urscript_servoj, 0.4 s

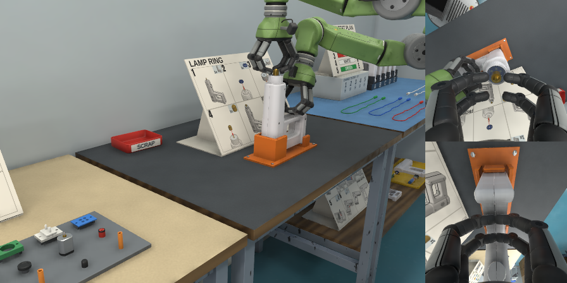R joints -2 -12 43 75 161 114 -2, 514 -101 112, 19 33 -93, -86 51 0, 0, tips 18 -6 129, 18 5 129, -18 6 131, -18 -6 130. L joints -26 24 53 30 52 -138 -67, 567 -45 238, 0 0 -100, 82 57 0, 22, tips 18 19 131, 18 -19 131, -18 -19 131, -18 19 131. Torso joints 781. Base. Camera 517 1056 399, 18 -93 -31, -98 -19 1
servoj([-0.0399, -0.2114, 0.7447, 1.3142, 2.8078, 1.9909, -0.0266]) # right
rq_move(255) # right
set_thumb([0.018, -0.006, 0.129]) # right
set_index([0.018, 0.005, 0.129]) # right
set_middle([-0.018, 0.006, 0.131]) # right
set_ring([-0.018, -0.006, 0.130]) # right
servoj([-0.4621, 0.4254, 0.9268, 0.5228, 0.9099, -2.4002, -1.1666]) # left
rq_move(211) # left
set_thumb([0.018, 0.019, 0.131]) # left
set_index([0.018, -0.019, 0.131]) # left
set_middle([-0.018, -0.019, 0.131]) # left
set_ring([-0.018, 0.019, 0.131]) # left
set_torso([0.781])
set_base([0.000, 0.000, 0.0000])

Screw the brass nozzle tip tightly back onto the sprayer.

servoj([-0.0376, -0.2109, 0.7393, 1.3118, 2.8142, 1.9829, -0.0278]) # right
set_thumb([0.018, 0.000, 0.126]) # right
set_index([0.018, -0.005, 0.124]) # right
set_middle([-0.018, -0.006, 0.124]) # right
set_ring([-0.018, 0.005, 0.124]) # right
servoj([-0.4352, 0.4123, 1.0632, 0.3333, 0.8241, -2.2766, -0.3585]) # left
set_middle([-0.018, -0.019, 0.130]) # left
